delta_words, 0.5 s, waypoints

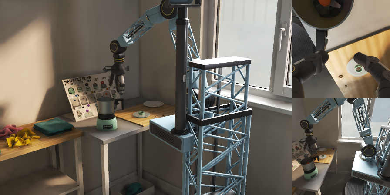R -173 541 2132, 0 100 0, -33 0 94, 47, tips 0 -36 176, 30 125 157, 0 34 178, -30 125 157. Base. Camera 776, 0 27 96, 100 0 0

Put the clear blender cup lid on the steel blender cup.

R right 111 down 70 away 121 tipaway 0 open 1t500500500i500500500m500500500r500500500 B500500500
